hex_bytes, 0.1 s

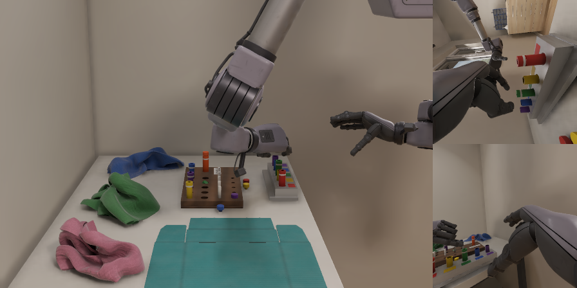R 361 401 1618, -89 44 -6, -36 -62 70, 96, tips 15 -12 123, 26 105 124, 5 106 125, -16 106 122, -40 102 103. L 162 431 1549, 17 47 86, -97 25 5, 16, tips 15 -25 124, 22 -68 126, 5 -44 74, -11 -40 65, -27 -37 59. Base. Camera 533, 0 25 97, 100 0 0

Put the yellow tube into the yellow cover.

8008008008008008000008008008008008008008008008008008008008008008008198E17667A4916804D63800800800800800800800800800800800800800800800800800800
